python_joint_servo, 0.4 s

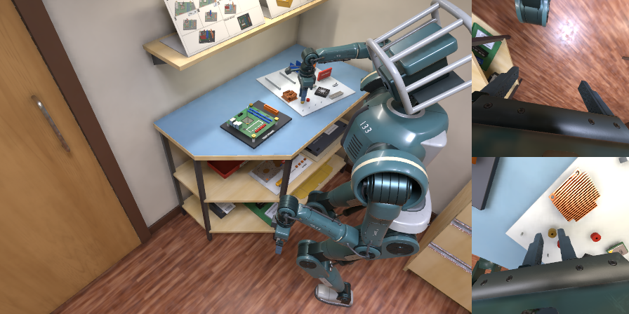R joints 69 91 -73 115 -91 86 3, 346 -435 850, 0 0 -100, 36 -93 0, 28. L joints -11 -2 1 126 -2 -115 -2, 290 229 670, 0 0 -100, 0 100 0, 110. Torso joints 302. Base. Camera 274 792 1697, 22 -65 -73, -95 -31 -2
right.servo_j([1.197, 1.591, -1.266, 2.007, -1.591, 1.501, 0.047])
right.gripper.move(0.028)
left.servo_j([-0.194, -0.029, 0.017, 2.202, -0.028, -2.007, -0.034])
left.gripper.move(0.110)
torso.move(0.302)
base.move(0.000, 0.000, 0.000)

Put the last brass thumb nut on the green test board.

right.servo_j([1.187, 1.606, -1.273, 2.004, -1.601, 1.486, 0.019])
